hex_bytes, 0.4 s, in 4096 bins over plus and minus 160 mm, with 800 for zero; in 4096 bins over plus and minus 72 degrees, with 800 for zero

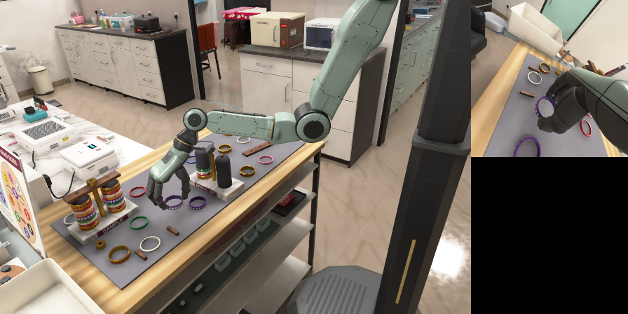R -241 638 835, -1 100 -1, -84 -1 -55, 54, tips 20 19 149, 28 92 150, 5 91 150, -16 86 145. Base. Camera 723, -4 51 86, 100 7 0

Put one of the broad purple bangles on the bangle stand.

5FD5194C98017FD75AAA1800800800800800800800800800800800800800800800
